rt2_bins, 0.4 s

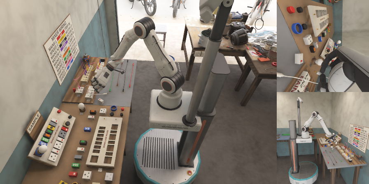R 628 -143 127, 73 1 -69, -1 100 0, 0, tips 23 52 155, 30 76 158, 10 64 89, -15 62 79, -31 60 72. Base. Camera 186 869 1132, 7 -70 -71, -100 -9 0

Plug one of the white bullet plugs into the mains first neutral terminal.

0 183 129 93 128 126 129 255 129 128 128 128 128 128 128 128 128 128 128 128 128 128 128 128 128 128
